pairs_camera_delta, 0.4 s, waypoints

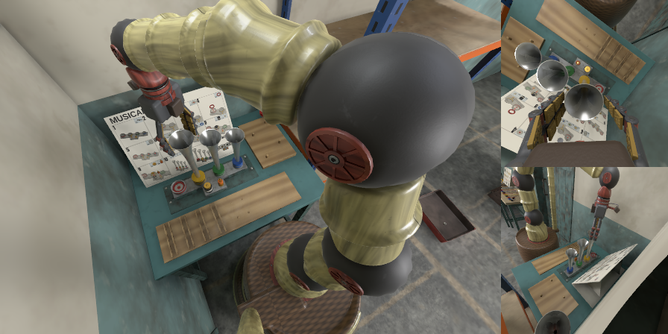R -209 -82 619, 0 51 86, -47 76 -45, 83. Camera 779, 0 -51 -86

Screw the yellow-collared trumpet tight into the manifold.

position x=+5 y=+1 z=-1 rotation rx=+0.1 ry=-21.8 rz=-37.1
